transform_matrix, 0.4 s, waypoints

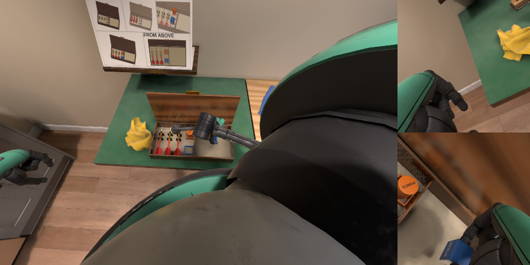R 259 -259 96, -27 -12 -96, 74 -66 -13, 16, tips 15 24 124, 15 65 125, 7 45 63, -10 43 56, -22 42 51. L 418 269 202, 0 0 -100, -86 50 0, 17, tips 15 -24 125, 15 -69 125, 6 -43 74, -10 -41 66, -22 -39 59. Base. Head -35 59. Camera 58 -39 636, 41 -29 -86, -58 -82 0
right matrix: 0.612 0.742 -0.272 0.259 0.745 -0.657 -0.116 -0.259 -0.265 -0.132 -0.955 0.096; gripper: 0.016; thumb: 0.015 0.024 0.124; index: 0.015 0.065 0.125; middle: 0.007 0.045 0.063; ring: -0.010 0.043 0.056; little: -0.022 0.042 0.051
left matrix: -0.505 -0.863 -0.002 0.418 -0.863 0.505 0.003 0.269 -0.002 0.003 -1.000 0.202; gripper: 0.017; thumb: 0.015 -0.024 0.125; index: 0.015 -0.069 0.125; middle: 0.006 -0.043 0.074; ring: -0.010 -0.041 0.066; little: -0.022 -0.039 0.059
base: 0.000 0.000 0.000
head: -0.615 1.037

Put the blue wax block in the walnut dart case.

right matrix: 0.616 0.771 -0.161 0.299 0.787 -0.606 0.111 -0.170 -0.012 -0.195 -0.981 0.081; gripper: 0.001; thumb: 0.016 0.039 0.120; index: 0.017 0.051 0.121; ring: -0.010 0.043 0.055; little: -0.021 0.042 0.051
left matrix: -0.505 -0.863 -0.002 0.417 -0.863 0.505 0.003 0.269 -0.002 0.003 -1.000 0.202; thumb: 0.016 -0.024 0.124
head: -0.612 1.037
